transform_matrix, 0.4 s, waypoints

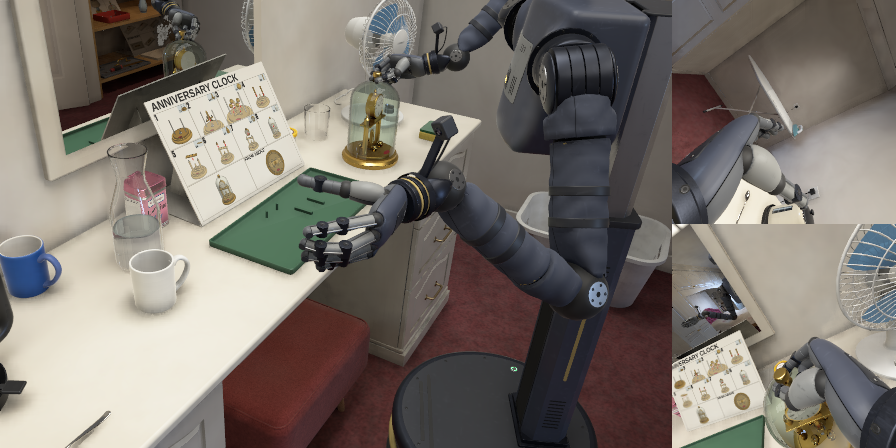R 393 -459 236, 71 56 -44, 64 -77 5, 1, tips 17 36 123, 16 58 124, 6 45 63, -10 43 56, -22 41 51. L 447 562 390, 97 20 12, 19 -98 10, 96, tips 15 12 123, 21 -106 124, 4 -106 125, -13 -107 122, -28 -104 102. Camera 372 1229 762, 5 -86 -51, -99 -9 5
right matrix: 0.304 0.640 0.705 0.393 0.318 -0.766 0.558 -0.459 0.898 0.054 -0.437 0.236; gripper: 0.001; thumb: 0.017 0.036 0.123; index: 0.016 0.058 0.124; middle: 0.006 0.045 0.063; ring: -0.010 0.043 0.056; little: -0.022 0.041 0.051
left matrix: -0.136 0.193 0.972 0.447 0.077 -0.976 0.205 0.562 0.988 0.103 0.118 0.390; gripper: 0.096; thumb: 0.015 0.012 0.123; index: 0.021 -0.106 0.124; middle: 0.004 -0.106 0.125; ring: -0.013 -0.107 0.122; little: -0.028 -0.104 0.102

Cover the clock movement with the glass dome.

right matrix: 0.301 0.640 0.707 0.393 0.318 -0.766 0.559 -0.459 0.899 0.057 -0.434 0.236; gripper: 0.031; thumb: 0.016 0.016 0.124; index: 0.015 0.080 0.125; middle: 0.006 0.044 0.071; ring: -0.010 0.041 0.063; little: -0.021 0.038 0.055
left matrix: -0.137 0.189 0.972 0.446 0.079 -0.976 0.201 0.562 0.987 0.104 0.119 0.390
